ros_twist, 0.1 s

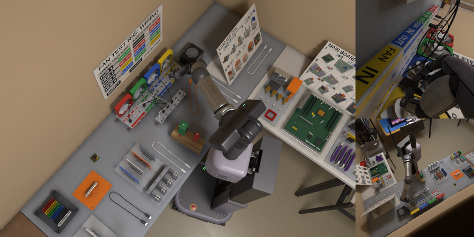R 464 -506 860, 79 -28 -54, 36 93 5, 4, tips 16 28 91, 15 52 93, 5 39 50, -9 37 45. Base. Camera 221 376 2443, 7 -36 -93, -95 -30 5

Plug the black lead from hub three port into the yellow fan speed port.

twist: {linear: {x: 0.000, y: 0.000, z: 0.000}, angular: {x: 0.00, y: 0.00, z: 0.00}}
gripper: {position: 0.000}
thumb: {thumb_x: 0.000, thumb_y: 0.000, thumb_z: 0.000}
index: {index_x: 0.000, index_y: 0.000, index_z: 0.000}
middle: {middle_x: 0.000, middle_y: 0.000, middle_z: 0.000}
ring: {ring_x: 0.000, ring_y: 0.000, ring_z: 0.000}
cmd_vel: {linear: {x: 0.000, y: 0.000}, angular: {z: 0.00}}
